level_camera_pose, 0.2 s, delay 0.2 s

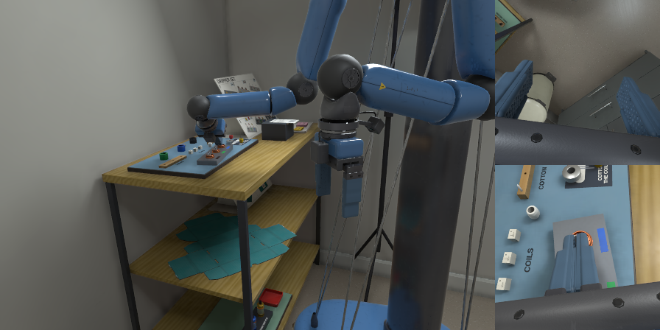R -118 278 1192, 16 64 75, 98 0 -21, 1. L 155 261 588, 0 100 0, 24 0 -97, 94. Base. Camera 1200, -1 30 95, 100 5 0
R470570548516564575598500479001 L539565397500600500524500403094 B500500500

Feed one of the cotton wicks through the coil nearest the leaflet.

R471570550516564575598500479000
